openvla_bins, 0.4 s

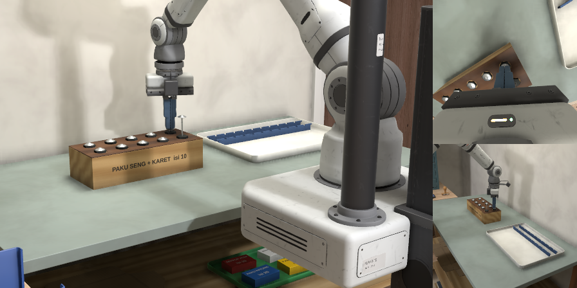R -113 -51 1757, 0 96 27, 99 -4 16, 0. Base. Camera 506, 0 -97 -26

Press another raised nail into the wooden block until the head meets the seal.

128 130 129 128 128 128 12 128 128 128
